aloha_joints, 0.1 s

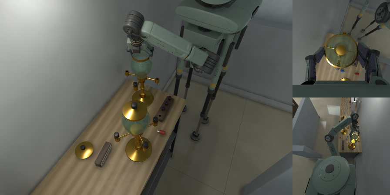R joints -37 124 64 80 28 115 80, 565 -157 344, -39 -20 -90, -45 89 0, 90. Torso joints 604. Base. Camera 1170 336 922, -52 -40 -76, -60 80 -1
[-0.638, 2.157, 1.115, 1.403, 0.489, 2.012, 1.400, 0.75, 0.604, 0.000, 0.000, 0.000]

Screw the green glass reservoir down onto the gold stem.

[-0.665, 2.132, 1.075, 1.435, 0.508, 1.972, 1.258, 0.87, 0.604, 0.000, 0.000, 0.000]
